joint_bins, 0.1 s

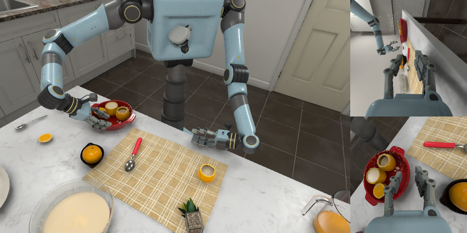R joints -8 66 95 -70 87 -81, 323 -400 841, -12 69 -71, 97 -7 -23, 34. L joints 48 -9 25 64 -109 -26, 450 -51 809, -55 -81 -17, 11 14 -98, 32. Torso joints 404. Camera 1028 -346 1454, -72 25 -65, 27 96 7

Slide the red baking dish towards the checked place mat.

130 123 126 123 131 127 83 128 128 128 128 128 128 78 128
